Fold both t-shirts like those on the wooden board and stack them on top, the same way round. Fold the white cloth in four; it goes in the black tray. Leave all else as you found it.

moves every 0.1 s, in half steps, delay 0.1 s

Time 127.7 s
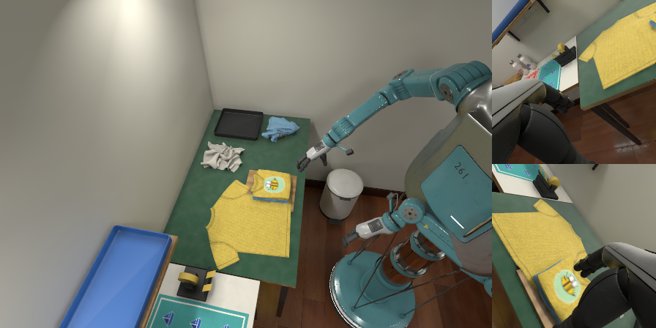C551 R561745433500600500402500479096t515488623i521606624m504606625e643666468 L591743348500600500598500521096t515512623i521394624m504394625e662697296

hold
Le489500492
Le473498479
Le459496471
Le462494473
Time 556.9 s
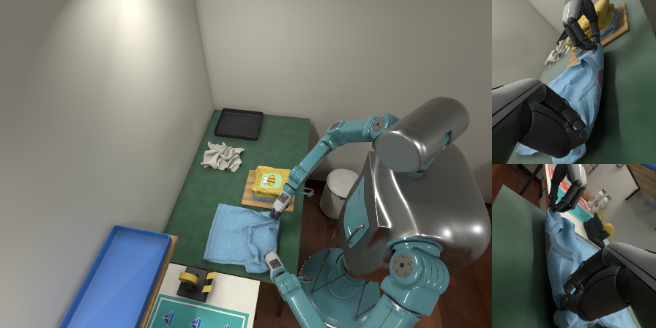C551 R522789396484598492432483429000t516542623i522557625m504554624e594727466 L511789339489598514538517409000t515457622i521444625m505450623e556720251

R532526493499500490500 L534524494500500492500
R524518496499500493500 L525518494499500493500
R514510497
hold
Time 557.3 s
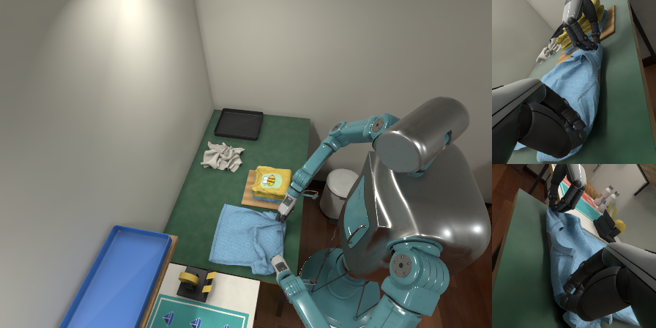C551 R528794394490599490431486429000t516542623i522557625m504554624e597728466 L518794338495599513540514409000t515457622i521444625m505450623e558721250

R500500500
L500500500
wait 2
R504500499t501513495i499489496m500496498 L506500500t501488496i499511496
R510498499t500505498i499495498m500500499 L511500497t501496499i500505498m500497501
R513498499t499494501i499503500m500506501 L513500496t500508502i500497500m500490503
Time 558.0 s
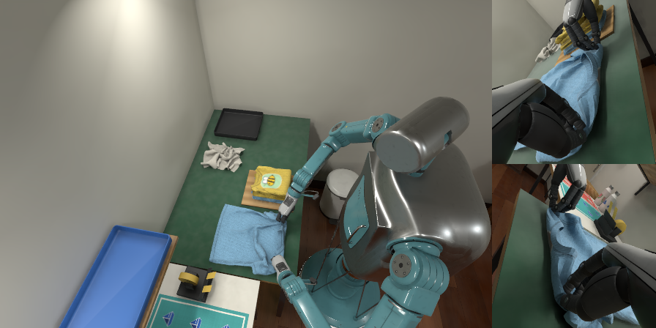C551 R529794394490599490431486429000t516542623i522557625m504554624e598728466 L518794338495599513540514409000t515457622i521444625m505450623e559722250

R513500499t499492501m500505501 L511498497m500492502
R514500497t499486501i500509500m500510501 L513498499t500515502i500491500m500489502
R514498497t499493501i500503501m500503501 L513498499t500506501i500497500m500497500
R513498496t500492500i500507500m500507500 L513498499t500507500i500493500m500494500
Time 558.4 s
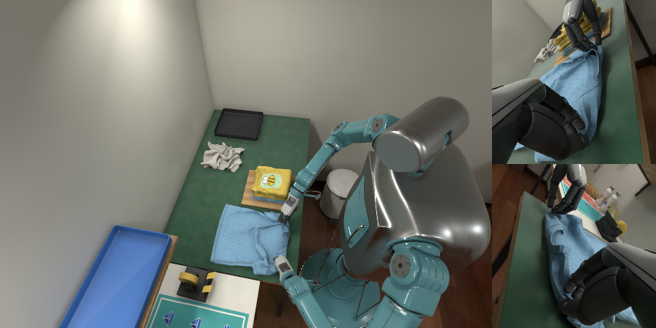C551 R532794394490599490431486429011t515534624i521560625m504560625e600729467 L521793337495599513540514409009t515465624i521441625m505440625e561722249

R511500497i500504500 L511500497t500505500i500495500m500495500
R507500499 L508500497
Rt500498500
hold
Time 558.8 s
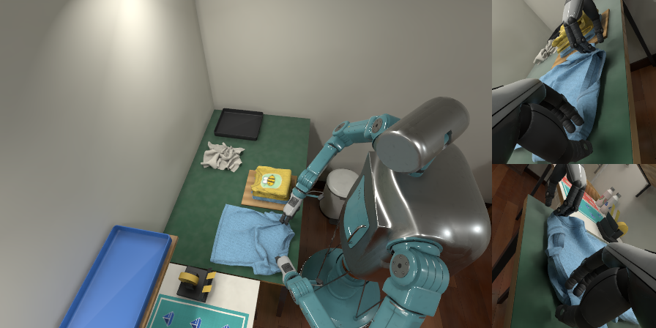C551 R534794393490599490431486429025t515527624i521567625m504567625e601729467 L524793337495599513540514409024t515473624i521433625m505434625e562722248

hold
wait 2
R506484500501498499500 L504486499499502499500
R508466500503496497500 L507468496496504499500
R506448503504494496500 L504450496494506500500
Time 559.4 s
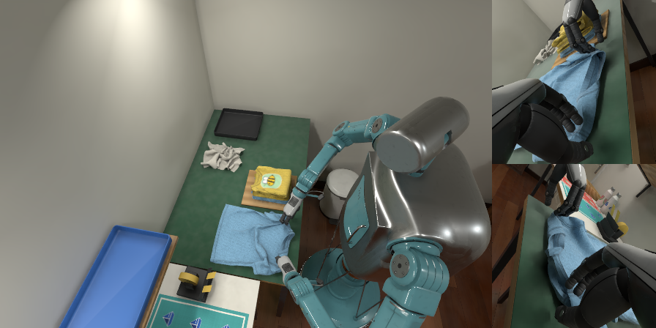C551 R534792393491599491431487429026t515526624i521567625m504567625e601729467 L524792337495599513539514409026t515474625i521433625m505433625e562721247

R500438503504492496500 L499440496493508499500
R486434506504490496500 L484434499494510497500
R472434509506490494500 L470434502494510497500
R459436510506492494500 L458436506494510497500
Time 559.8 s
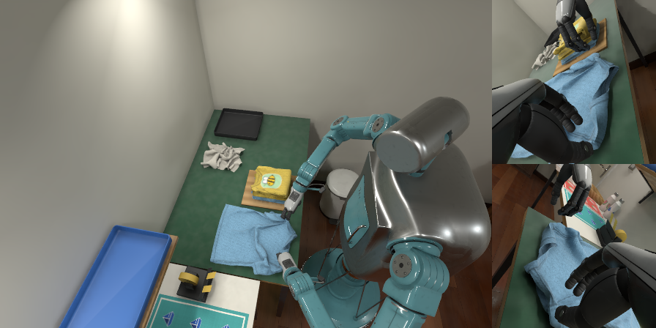C551 R534780394494600493435491425026t515526624i521567625m504567625e598723471 L523780336496600508534509407026t515474625i521433625m505433625e558715245

R452440512504492496500 L451442507494510497500
R448450510504492496500 L449450509494508497500
R446458512503492497500 L448458510496508499500
R446464512503492497500 L446464509496506499500
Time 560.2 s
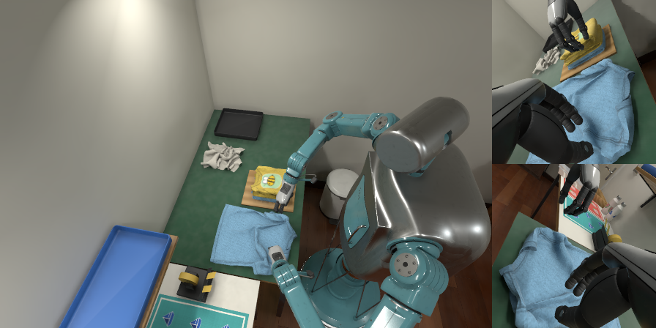C551 R525768397497600497439496421026t515526624i521567625m504567625e587718472 L514768337499600505528505404026t515474625i521433625m505433625e550710247

R445468513503494500500 L445466510497506500500
R443470512503494500500 L441470509497504500500
R439472513 L439472510499504499500
R436474513501496499500 L436474510500506500500
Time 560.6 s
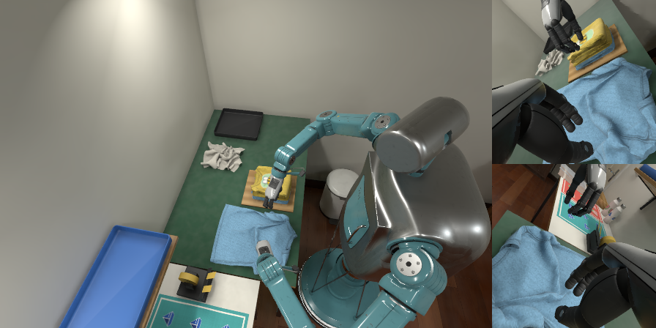C551 R514761399499600499443498418026t515526624i521567625m504567625e578714470 L502761338499600502524502403026t515474625i521433625m505433625e543708252

R434476513501494499500 L432476512499506501500
R429478515 L429480512497504500500
R428484516500496500500 L428482513497504500500
R431488516501496499500 L431486513499504501500
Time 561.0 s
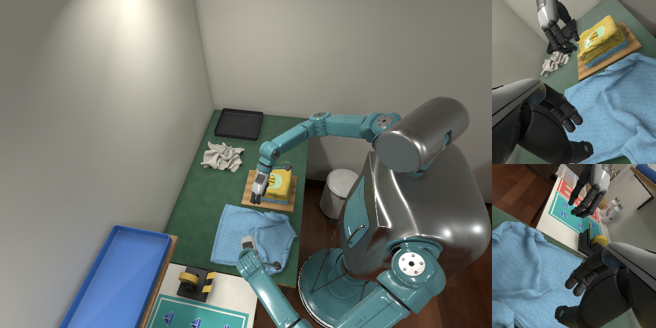C551 R500756402500600499446499416026t515526624i521567625m504567625e569710465 L488756341500600501520501402026t515474625i521433625m505433625e535706261

R436492513503496500500 L435490512499504501500
R448494510501496501500 L448496510
R462498507 L462498507499502501500
R480500503 L480500503
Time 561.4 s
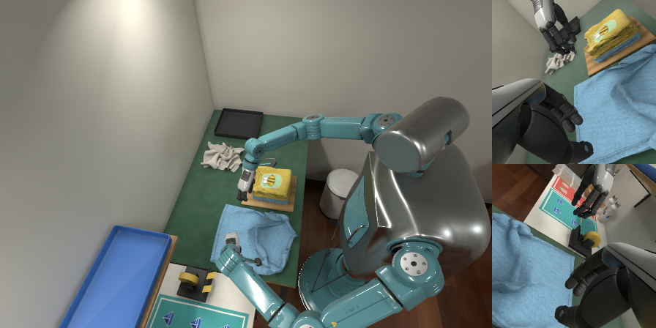C551 R486754404500600500449500414026t515526624i521567625m504567625e560708457 L475754343500600500517500401026t515474625i521433625m505433625e529705271

L493500501500500500500
R500500500
hold
hold
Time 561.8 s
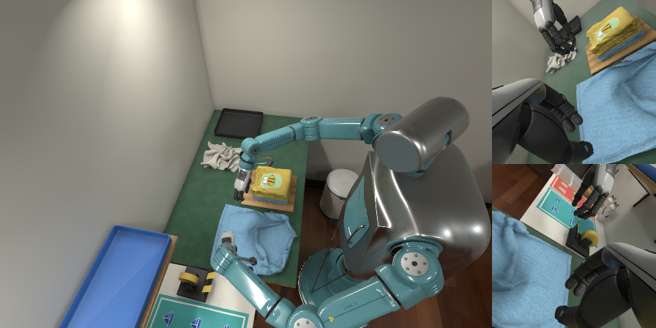C551 R484754405500600500449500414026t515526624i521567625m504567625e559707455 L472754344500600500517500401026t515474625i521433625m505433625e528704274

hold
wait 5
R514500489500504500500 L500500506500496500500
R530500473500510500500 L501500513500492500500
R545500460500516500500e520508523 L504500521497488500500
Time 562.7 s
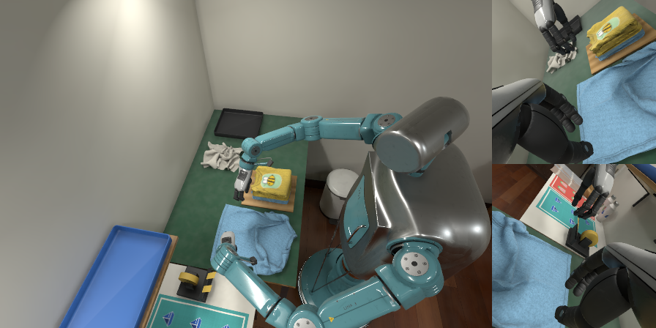C551 R485754404500600500448500414026t515526624i521567625m504567625e559707456 L472754344500600500518500402026t515474625i521433625m505433625e528704274

R555500453500518500500 L504500524497486500500e496494504
R561500447500520500500 L503500525499484499500
R562500443499520499500 L503498525500484500500
R560500445499520499500 L504500527500484500500
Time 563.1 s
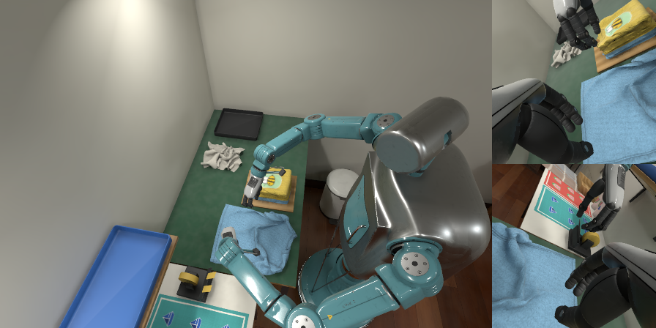C551 R495754395499600501438500422026t515526624i521567625m504567625e564710460 L473754349501600499527499404026t515474625i521433625m505433625e527704275

R560500445499520499500 L504500527497484500500
R562500446500522500500 L502500527497484500500
R562500446500522500500 L502500527500484500500
R556500449500520500500 L502500524500484500500
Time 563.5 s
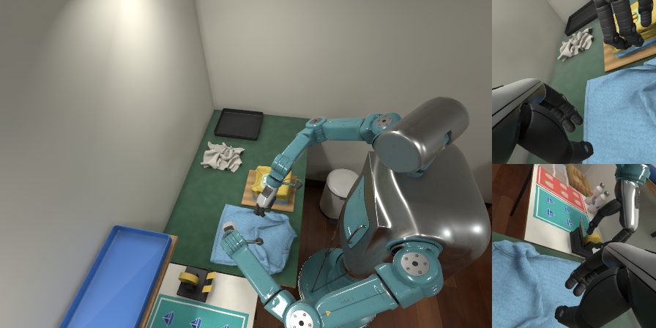C551 R508754383500600500427500432026t515526624i521567625m504567625e567715459 L474754354501600497538497408026t515474625i521433625m505433625e526704278

R549500453499516499500 L504500521499486501500
R539500466500512497500 L503498517499490501500
R530500476501510499500 L501500513499492499500
R515500487
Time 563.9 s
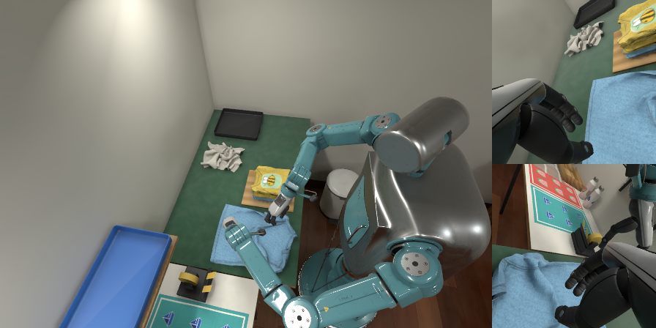C551 R519754374500600500419500442026t515526624i521567625m504567625e568720454 L474754359501600497547497412026t515474625i521433625m505433625e526704280

hold
hold
B501500499
B505499490
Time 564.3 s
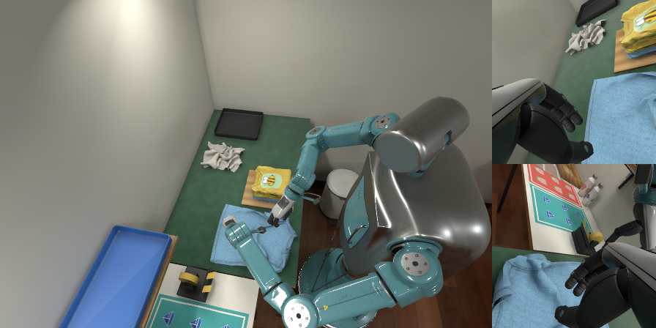C551 R521754372500600501417500444026t515526624i521567625m504567625e568721452 L474754359502600497549496413026t515474625i521433625m505433625e526704281

B513497473
B521494456
L497502506500500500500 B526492445
R497502503 B528492441
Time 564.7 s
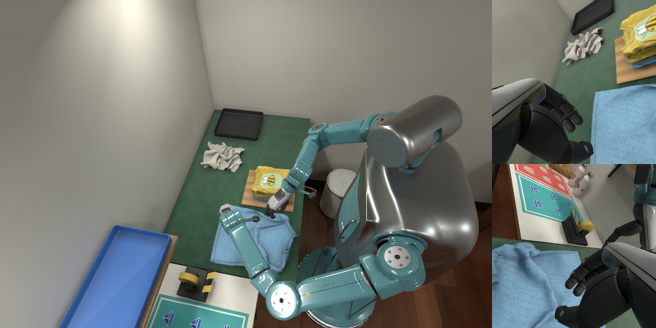C551 R517754384500600501412500452026t515526624i521567625m504567625e570721458 L469754376501600497540496409026t515474625i521433625m505433625e515704290

B526493445
B521494456
B513496473
hold
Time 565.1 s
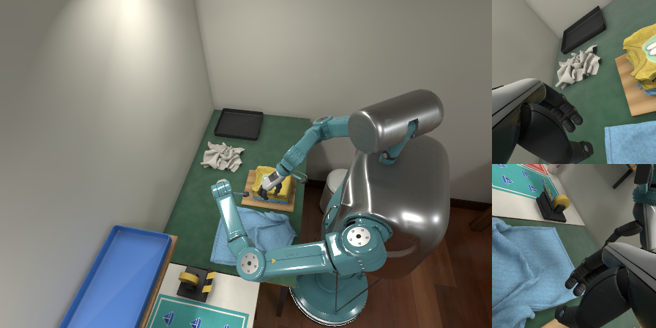C551 R512754405500600500406500466026t515526624i521567625m504567625e577721469 L464754404501600496526496403026t515474625i521433625m505433625e496705313

hold
R501498496500500500500
R500500500
hold
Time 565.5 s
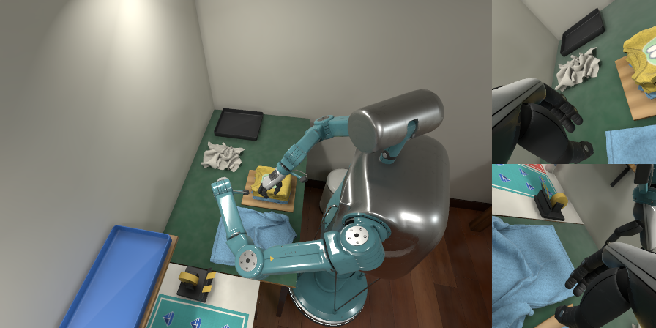C551 R513754405500600500406500466026t515526624i521567625m504567625e578721471 L465754404501600497526497403026t515474625i521433625m505433625e494704315

hold
hold
R500502500 L500502500
R499512501e504522493 L500512500e503524503
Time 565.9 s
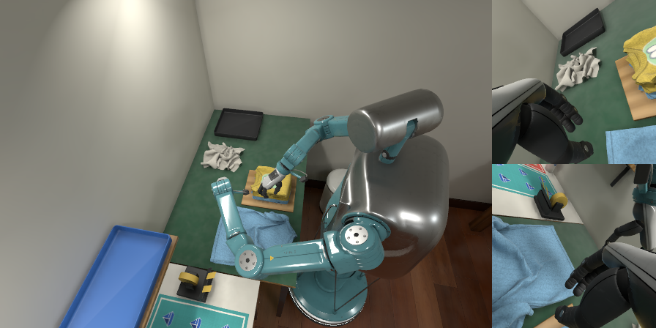C551 R513754405500600500406500466026t515526624i521567625m504567625e578721471 L464754404501600497525497403026t515474625i521433625m505433625e494705315

R500528500e506548489 L500528500e506550503
R500544500e506566486 L500546500e504568504
R499552499e507570487 L499554501e506572506
R500552500e506566489 L500554500e504568504
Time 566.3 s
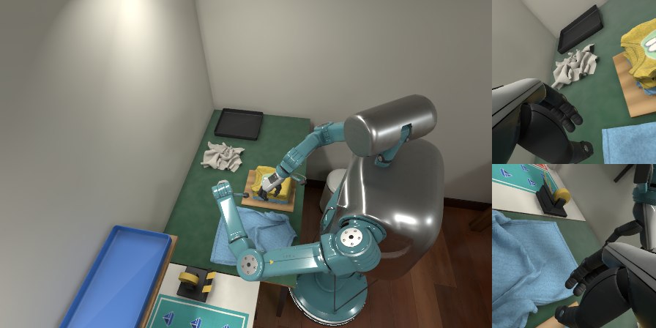C551 R513761405501600500406501466026t515526624i521567625m504567625e579730469 L464761404501600497525497403026t515474625i521433625m505433625e495713316

R500548500500500500500e503560491 L500548500500500500500e500560503
R500542500e499558493 L500542500e499556501
R500542500e499558493 L500542500e499556501
R500542500e499558493 L500540500e499556501
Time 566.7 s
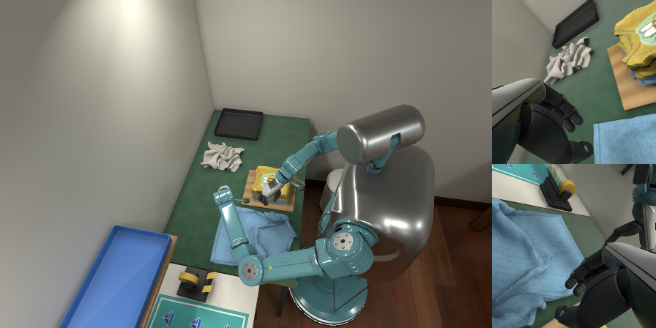C551 R513771405501600500406501466026t515526624i521567625m504567625e580743467 L464771404501600497525497403026t515474625i521433625m505433625e496727316

R500542500e500558492 L500542500e499558501
R500538500e499558490 L500538500e497558503
R500528500e493558490 L500528500e496554501
R501514499e494540489 Le497536503
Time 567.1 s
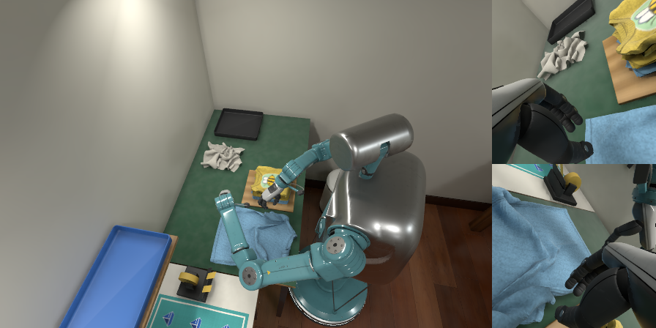C551 R513779405501600500406501466026t515526624i521567625m504567625e580755465 L464779404501600497525496403026t515474625i521433625m505433625e495739317

Re499518493
R500498500
hold
hold
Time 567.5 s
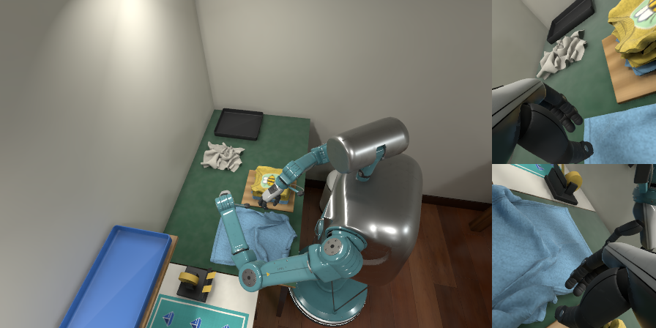C551 R513780405500600500406500466026t515526624i521567625m504567625e580760464 L464780404501600497525497403026t515474625i521433625m505433625e495743317

hold
R501502499500504500500 L500502506500502500500
R503504500500508500500 L501502513500504500500
R506506500500514500500 L500506520500508500500
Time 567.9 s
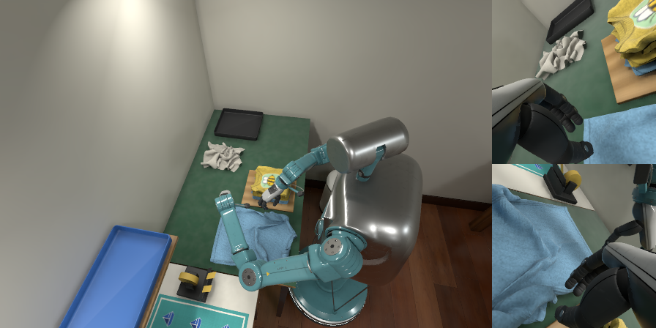C551 R513780405500600500405500468026t515526624i521567625m504567625e580760464 L464780405501600497524496403026t515474625i521433625m505433625e495743317

R506510500500518500500 L500510523500508500500m500499500
R507516499500518500500 L499514524500510500500
R506520497501518501500 L499518521500510500500
R504522499501518501500 L500522520500510500500
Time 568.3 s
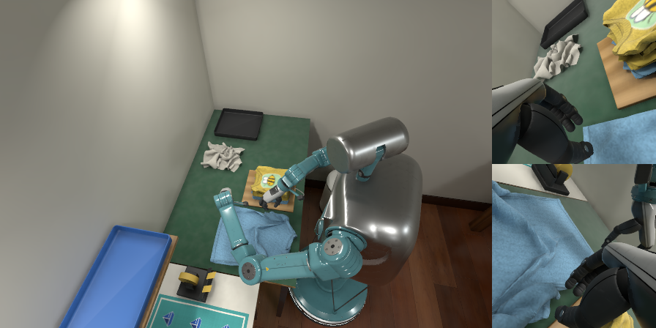C551 R514783405500600500402500480026t515526624i521567625m504567625e581762461 L464782410501600496518496402026t515474625i521433625m505432625e495743322

R504524499500518500500 L499524518500508500500
R506528500500518500500 L497526517501508501500
R503530500500516500500 L499528513501508501500
R503532500500514500500 L499534510500506500500
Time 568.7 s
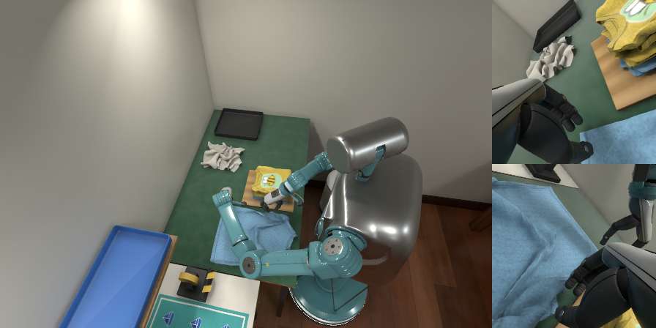C551 R515788405500600500400500493026t515526624i521567625m504567625e584765458 L464788413500600497512497401026t515474625i521433625m505432625e495743327

R503534500500510500500 L497536509500506500500
R503530500500508500500 L497532506
R500522500 L499522504500502500500
R501512499500502500500 L500512500
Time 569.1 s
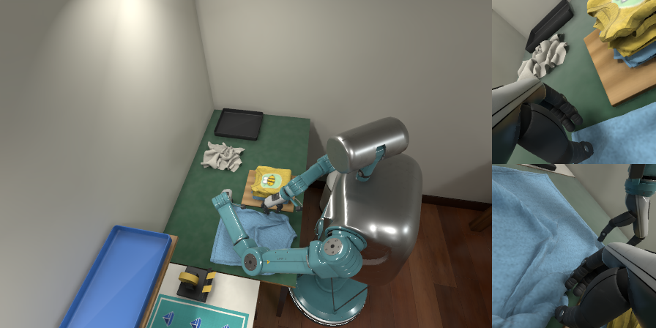C551 R515794405500600500400500500026t515526624i521567625m504567625e588768456 L464794415500600496508496400026t515474625i521433625m505432625e497745330

L500504500
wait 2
R500502500 L500502500
L500504500
R500504500 L500506500
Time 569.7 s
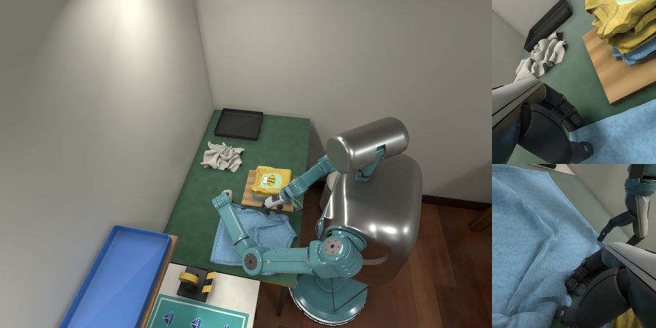C551 R516795405500600500400500500026t515526624i521567625m504567625e589768455 L463795415500600496508496400026t515474625i521433625m505432625e497745330

L500506500
R500504500 L500506500
L500506500
R500504500 L500506500
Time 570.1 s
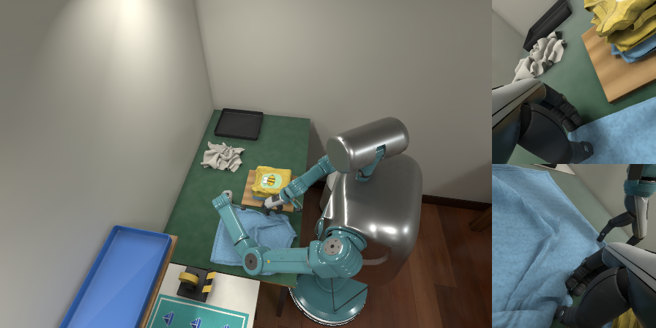C551 R516796405500600500400500500026t515526624i521567625m504567625e589768455 L463797415500600496508496400026t515474625i521433625m505432625e498745330

L500506500
L501506499
R499504501 L501508499
hold
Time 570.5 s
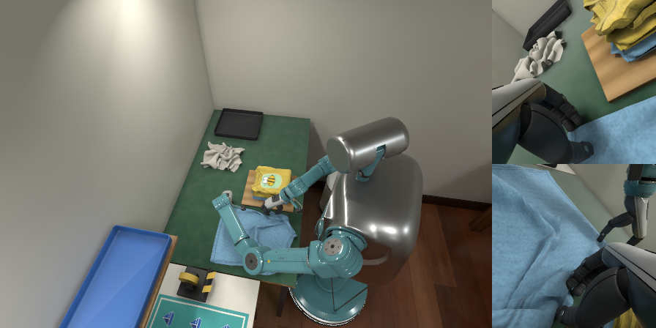C551 R516796405500600500400500500026t515526624i521567625m504567625e589768455 L463797415500600497508497400026t515474625i521433625m505432625e498745331

R500504500
Li500499501m499500500
Ri500501501
hold
Li501498500
hold
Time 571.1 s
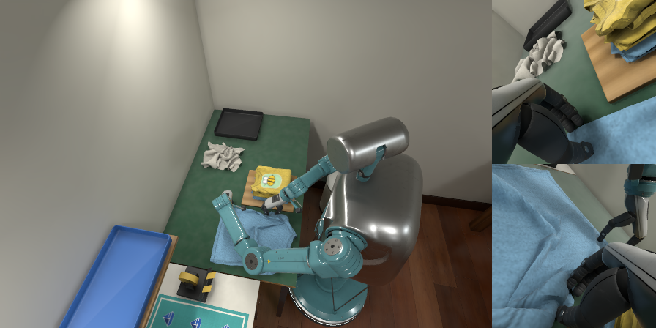C551 R515797405500600500400500500026t515526624i521567626m504567625e589768455 L463797415500600497508497400026t515474625i521433625m504432625e498745331

Rt500502500i500499500m500498500 Lt500499500i501500500
Rt500503499i500496499 L501506499t500495499i500504500m501502500
Rt501510498i500492498m500497499 Lt501491498i499507499m501503499
R500504500t501515496i500488497m500495498 Lt501488497i499508498m500504499
R500504500t501512497i500491497 Lt501492498
R500504500t500506499i500495499 L500506497t500498500i500501500m500501500
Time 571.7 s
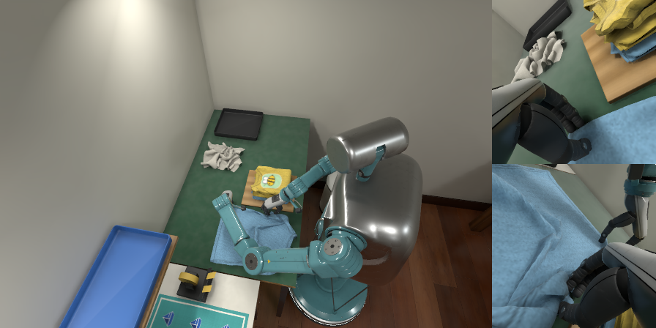C551 R515797405500600500400500500013t516534622i521561624m504564624e589768455 L464797415500600497508497400016t516467623i521438625m504435625e498746331

Rt500499501i500500501m500499500 Lt500501501
Rt500495502i500501501m500500501 Lt500503501i500498501
R500504500i500502501
Rt499496502 L500508500t499503501
Rt499497501 Lt499503501
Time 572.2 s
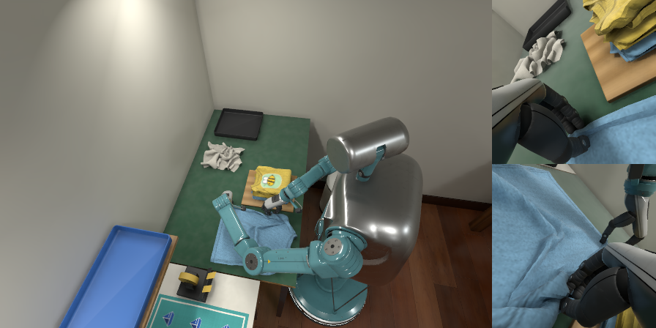C551 R515797405500600500400500500008t516536622i521557624m504562624e589768455 L464797415500600497508497400013t516466623i521440624m504436624e498746330

R501506501t500497501 Li500497501
Rt500497501m500500501
Ri500503502 L500506497t500503501
R500504500t499496501i500505502m500501501 Lt500502501m500501501
Ri500506502m500500501 L499508496t500499500i500499500m500500501
Rt499496501i500507502m501500500 Lt500493498i500504499m500502499
Ri501507502m500499500 Lt501488496i500508497m500504498
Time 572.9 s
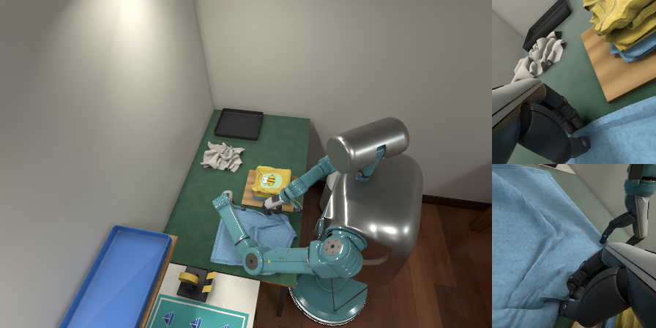C551 R515797405500600500400500500011t515533624i521557624m504562626e589768455 L464797415500600497508497400013t516467624i521439625m504437625e498746331

Rt500500501i501504502m500498500 Lt501487496i500508498
Rt501504499i500501500m500498499 Lt501487496i500507498m500504499
Rt501509498i500497499m500496499 L500504500t501489496
R499504501t501510497i500495498m500496498 Lt501489496i500506498m500502500
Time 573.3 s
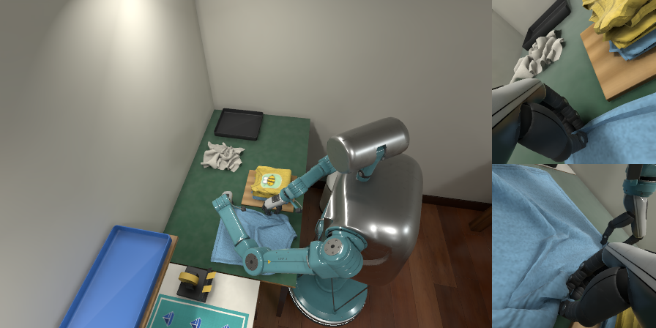C551 R515797404500600500400500500011t515533624i521557625m504561626e589768455 L463798414500600496508496400002t516460622i521445623m504440623e498746330

Rt501509498m500496499 L500506500m500502500
R501504501t501511496i499492497m500496498 Lt501489496i499507498m500502500
L501506499t501488496
Ri499493498m500497499 Li499508498m500502500
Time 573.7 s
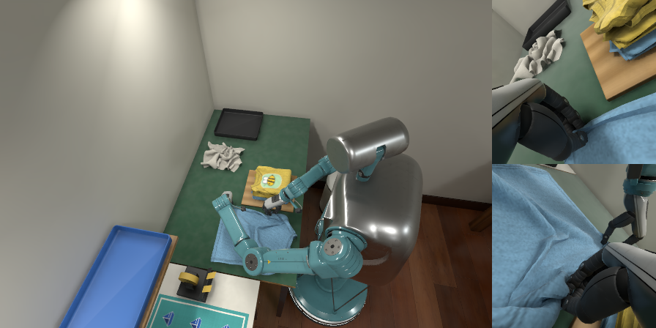C551 R515797405500600500400500500000t516541622i521556624m504556624e589768455 L463798414500600496508496400000t516459622i521445623m504443623e498746330

Rt501507497m500499500
R501506501t501506498i500494498 L500508500t501490497i500507498
Rt501508498i500493498m500499500 Lt501488496i500508497m500502499
Rt502511496i500490497m500497499 Lt501486495i500509497
Rt502512495 L500508497m500503499
Rt502513495i499489496m500497499 Lt501485494
R500506500i499489496m500497499 Li499510496
hold
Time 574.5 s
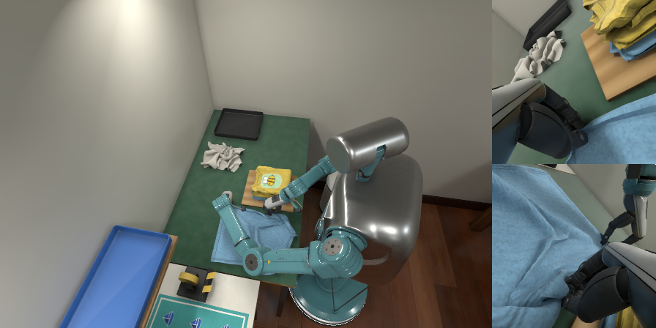C551 R515797405500600500400500500000t516542623i521555625m504553623e590768455 L463797415500600497508497400000t516459623i521445624m504445623e498746330

R501504501t502514494 L500506497
L500508497
Ri499488495
R501506501
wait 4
R501498504 L500500497
R503488506501498499500 L499494496500502500500
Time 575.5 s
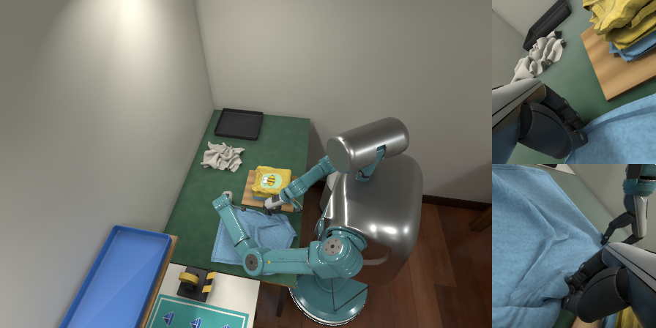C551 R515797405500600500400500500000t515542623i521555625m504552623e589768455 L464797414500600497508497400000t516459623i521445624m504445623e498746330

R503474506500494500500 L497484497503502500500
R504464504500492500500 L496478499504500501500
R504460504500492500500 L496476499504500501500
R504462501500492500500 L497476497506500500500
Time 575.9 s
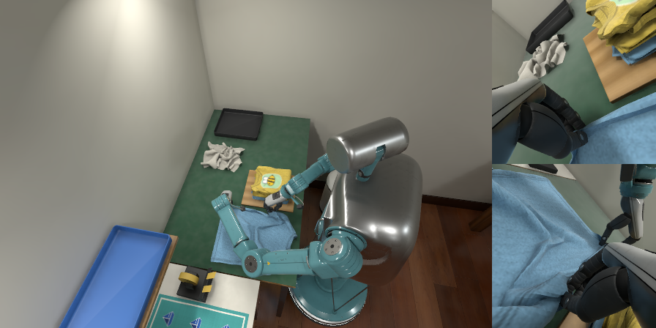C551 R516791406500600500400500496000t515542622i521555625m504552623e588767457 L463794414500600499508499400000t516459623i521445624m504445623e497745329

R504462499500490500500 L497478494506500500500
R504462499500490500500 L497480492508500500500
R506462497500490500500 L497482489508500500500
R507462496500490500500 L496482487508500500500
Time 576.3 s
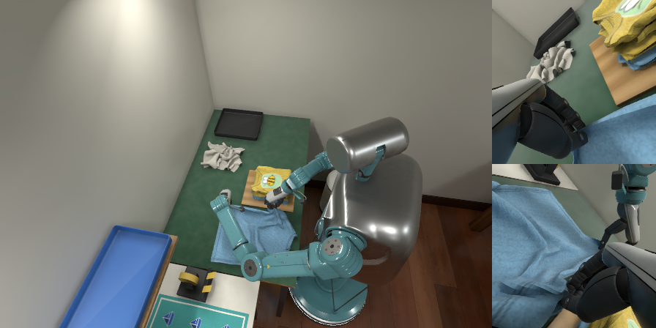C551 R517783406500600500401500489000t515542622i521555625m504552623e586765459 L462789413500600504507504400000t516459623i521445624m504445623e497745325

R508466494501490499500 L494484486507500501500
R507470496500490497500 L496486487506500500500
R504476496499492499500 L497490489506500500500
R504484496500494500500 L497494492
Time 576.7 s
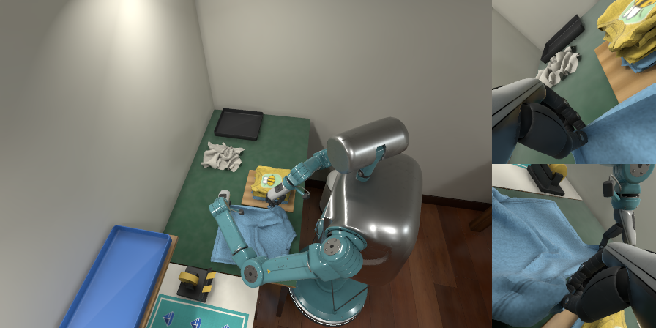C551 R519776405500600500402500482000t515542622i521555625m504552623e582764459 L461786410499600509508509401000t516459623i521445624m504445623e497746321

R503492497
Lm500503499
L500500500
hold
Li500511496
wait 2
Lt501485494
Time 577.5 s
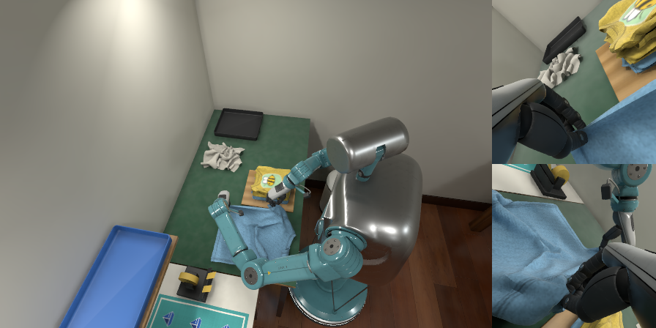C551 R519775404500600501402500480000t515542622i521555625m504552623e581763460 L461785410499600510508510401000t516459623i522446625m504445624e497746319

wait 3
R500494494499496499500 L499498496503500500500
R498488484500492497500 L499494493506500500500
R497482475500488497500 L499490487508500500500
R497482469501484496500 L497490483511500500500
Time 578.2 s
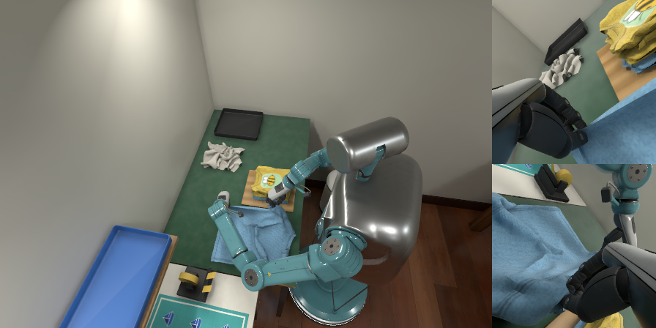C551 R519773402501600500403501477000t515542622i521555625m504552623e579763459 L461785409499599512507512401000t516459623i522446625m504445624e497746318

R496484467501482496500 L496492482511500500500
R496490465500482494500e465486485 L496496482510500501500
R494494460500484494500e460478492 L496496482510500501500
R493500459503484494500e456472496 L497502477511500500500
